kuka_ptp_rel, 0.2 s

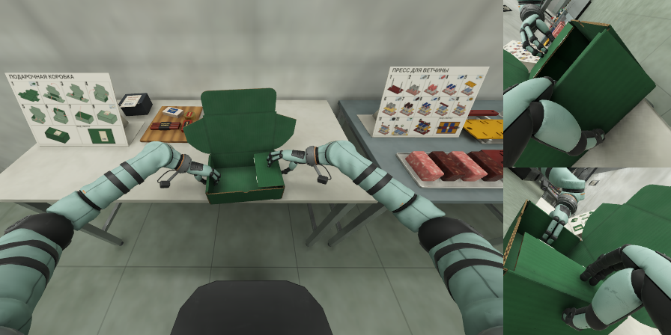R joints 43 45 -36 92 116 -53 -32, 520 -91 880, 7 46 -88, 34 82 46, 41, tips 13 15 104, 17 66 106, 3 71 104. L joints 45 49 -41 88 118 -70 -40, 497 150 821, 3 -17 -99, -9 98 -17, 12, tips 13 -29 103, 17 -53 105, 4 -54 104. Torso joints 230. Base. Head 0 43. Camera 144 -2 1349, 63 0 -78, 0 -100 0

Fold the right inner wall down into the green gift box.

R: PTP_REL {A1 2.19, A2 0.11, A3 -2.02, A4 -0.59, A5 -1.69, A6 -2.34, A7 0.21}
R: GRIP(50.3)
R: SET_thumb({thumb_x -1.5, thumb_y -22.7, thumb_z 2.6})
R: SET_index({index_x 0.1, index_y 11.8, index_z 0.1})
R: SET_middle({middle_x 0.1, middle_y 4.8, middle_z 1.5})
L: PTP_REL {A1 0.03, A2 -0.05, A3 -0.01, A4 -0.10, A5 0.02, A6 -0.03, A7 -0.03}
L: GRIP(11.6)
